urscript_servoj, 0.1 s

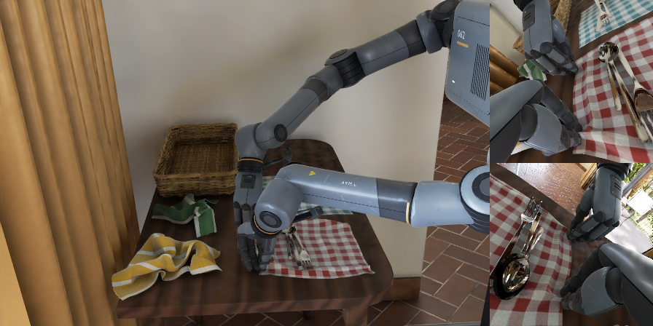R joints 61 28 -73 68 92 -43 -38, 620 20 19, 1 0 -100, 22 97 0, 0, tips 16 40 124, 24 51 125, 6 48 125, -13 47 121. L joints 33 39 -38 82 73 -58 -40, 610 162 17, 0 0 -100, -42 91 0, 0, tips 16 -41 124, 24 -53 126, 6 -48 125, -13 -48 121. Torso joints 659. Base. Camera 647 1064 648, -1 -92 -40, -100 3 -4
servoj([1.0613, 0.4866, -1.2674, 1.1829, 1.6087, -0.7484, -0.6598]) # right
rq_move(255) # right
set_thumb([0.016, 0.040, 0.124]) # right
set_index([0.024, 0.051, 0.125]) # right
set_middle([0.006, 0.048, 0.125]) # right
set_ring([-0.013, 0.047, 0.121]) # right
servoj([0.5737, 0.6822, -0.6578, 1.4330, 1.2759, -1.0174, -0.7034]) # left
rq_move(255) # left
set_thumb([0.016, -0.041, 0.124]) # left
set_index([0.024, -0.053, 0.126]) # left
set_middle([0.006, -0.048, 0.125]) # left
set_ring([-0.013, -0.048, 0.121]) # left
set_torso([0.659])
set_base([0.000, 0.000, 0.0000])

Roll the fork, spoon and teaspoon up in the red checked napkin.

servoj([1.0613, 0.4861, -1.2671, 1.1819, 1.6091, -0.7487, -0.6606]) # right
set_thumb([0.020, 0.063, 0.115]) # right
set_index([0.023, 0.036, 0.119]) # right
set_middle([0.006, 0.041, 0.121]) # right
servoj([0.5738, 0.6813, -0.6583, 1.4315, 1.2756, -1.0167, -0.7043]) # left
set_thumb([0.019, -0.064, 0.115]) # left
set_index([0.023, -0.037, 0.119]) # left
set_middle([0.006, -0.042, 0.122]) # left
set_base([0.000, 0.000, -0.0003])
